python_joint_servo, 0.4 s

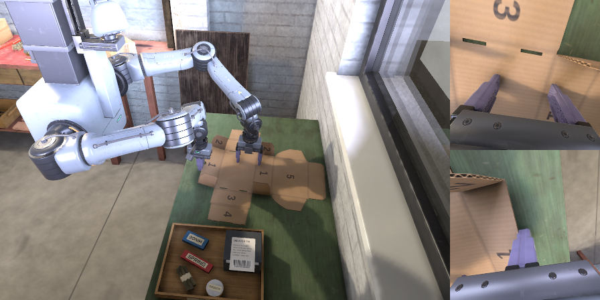R joints 99 -14 -115 89 -63 11 107, 367 122 23, -1 0 -100, -100 8 1, 0. L joints 97 24 -121 77 -64 13 50, 569 194 15, 0 0 -100, 100 -8 0, 84. Torso joints 557. Base. Camera 586 -842 1000, -9 74 -67, 99 11 0
right.servo_j([1.736, -0.240, -2.006, 1.546, -1.101, 0.184, 1.871])
right.gripper.move(0.000)
left.servo_j([1.697, 0.413, -2.109, 1.342, -1.115, 0.221, 0.873])
left.gripper.move(0.084)
torso.move(0.557)
base.move(0.000, 0.000, 0.000)

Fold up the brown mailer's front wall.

right.servo_j([1.825, -0.211, -1.979, 1.455, -1.141, 0.299, 1.766])
left.servo_j([1.678, 0.413, -2.116, 1.343, -1.100, 0.210, 0.873])
